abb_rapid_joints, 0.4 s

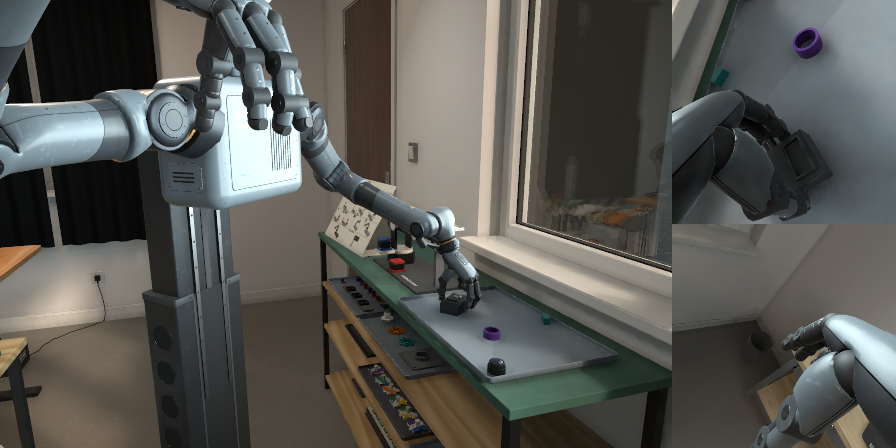R joints 0 82 41 103 -102 95 -165, 456 -441 520, 0 0 -100, 98 -18 0, 96, tips 17 -13 122, 29 106 123, 6 107 125, -18 107 121. L joints -20 56 -11 107 44 -48 11, 401 434 33, -21 2 -98, -97 10 21, 51, tips 17 -12 124, 27 -80 125, 6 -80 125, -13 -41 66. Torso joints 801. Base. Camera 738 -767 515, -49 84 -21, 87 50 -2
T_ROB_R: MoveAbsJ [-0.5,81.6,40.5,102.6,-101.8,95.1,-165.2], vmax, fine, tool0;
T_ROB_R: g_MoveTo 96.0;
T_ROB_R: Set_thumb [16.9,-12.7,121.9];
T_ROB_R: Set_index [29.1,106.0,123.5];
T_ROB_R: Set_middle [5.6,107.0,124.6];
T_ROB_R: Set_ring [-18.0,106.8,121.1];
T_ROB_L: MoveAbsJ [-20.3,55.9,-10.8,106.9,43.6,-47.9,11.2], vmax, fine, tool0;
T_ROB_L: g_MoveTo 51.4;
T_ROB_L: Set_thumb [16.9,-11.8,123.9];
T_ROB_L: Set_index [26.5,-79.7,124.8];
T_ROB_L: Set_middle [5.6,-79.8,124.5];
T_ROB_L: Set_ring [-13.1,-40.6,66.4];
Set_torso [801.2];
Set_base [0.0,0.0,0.0];

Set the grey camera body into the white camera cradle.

T_ROB_R: Set_thumb [16.8,-12.7,121.9];
T_ROB_R: Set_index [29.1,105.9,123.5];
T_ROB_L: g_MoveTo 31.9;
T_ROB_L: Set_thumb [18.7,-37.2,119.1];
T_ROB_L: Set_index [25.7,-66.9,123.1];
T_ROB_L: Set_middle [5.6,-67.3,121.7];
T_ROB_L: Set_ring [-13.1,-40.6,63.9];
